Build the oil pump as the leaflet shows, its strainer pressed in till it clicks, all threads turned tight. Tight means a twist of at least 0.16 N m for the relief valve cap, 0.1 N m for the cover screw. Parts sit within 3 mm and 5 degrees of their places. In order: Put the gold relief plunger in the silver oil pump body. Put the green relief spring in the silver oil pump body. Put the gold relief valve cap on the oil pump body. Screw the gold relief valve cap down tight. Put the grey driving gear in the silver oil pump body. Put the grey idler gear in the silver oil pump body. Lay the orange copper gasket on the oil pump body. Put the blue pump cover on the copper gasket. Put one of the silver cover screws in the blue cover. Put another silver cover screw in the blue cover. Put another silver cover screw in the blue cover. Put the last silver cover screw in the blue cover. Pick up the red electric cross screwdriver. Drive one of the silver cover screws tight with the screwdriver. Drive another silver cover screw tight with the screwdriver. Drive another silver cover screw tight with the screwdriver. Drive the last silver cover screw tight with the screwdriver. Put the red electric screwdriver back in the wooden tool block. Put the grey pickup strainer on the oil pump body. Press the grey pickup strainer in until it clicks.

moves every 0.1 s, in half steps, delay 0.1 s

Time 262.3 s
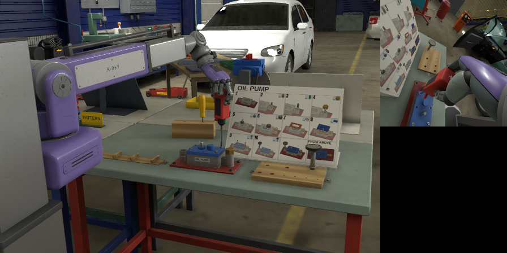C515 R527575625500600503573502431036t516520622i524571623m506570623r492529564l483531556e489526620

hold
hold
R500510500
R500510500500502500500
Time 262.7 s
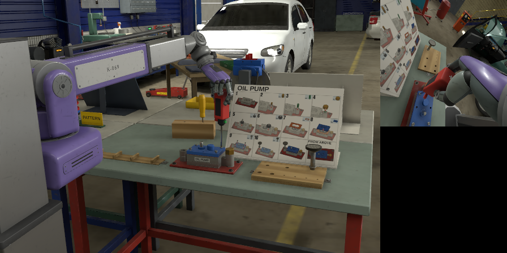C515 R527575625500600503573502431036t516520622i524571623m506570623r492529564l483531556e489526620

hold
hold
hold
hold
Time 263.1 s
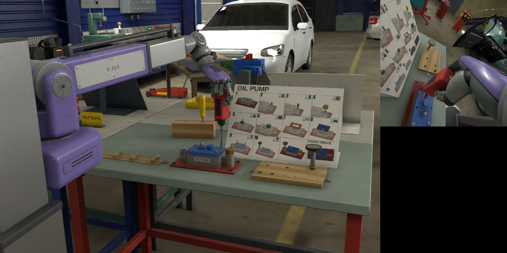C515 R527575625500600503572502431036t516520622i524571623m506570623r492529564l483531556e489526620

hold
R498510499
R498510499500502500500
hold
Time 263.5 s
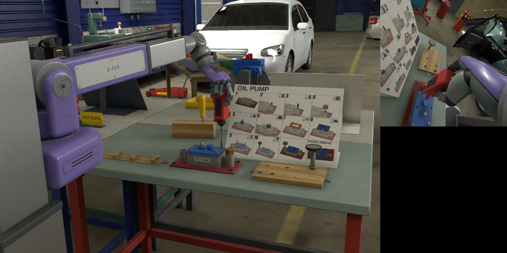C515 R527575625500600503573502431035t509520621i524569623m507572623r492529564l483531556e489526620

R500498500500500500500t514538485m499478492
Rt517539485m498478492
Rt520539484
Rt522540484i496482494
